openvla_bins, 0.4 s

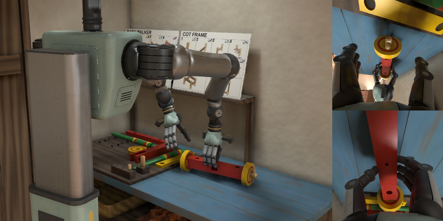R 215 230 1890, 0 97 25, -54 21 -81, 39, tips 0 -29 145, 23 28 146, 0 27 146, -23 27 146. L 66 150 1972, 34 94 -3, 55 -17 82, 126, tips 0 76 145, 23 -75 147, 0 -74 147, -23 -75 146. Base. Camera 731, 0 -97 -23

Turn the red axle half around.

128 129 128 128 128 128 81 128 107 135 128 139 130 128 139 131 128 139 130 119 96 132 124 96 126 231 128 120 128 128 136 128 128 136 128 128 136 128 128 128 128
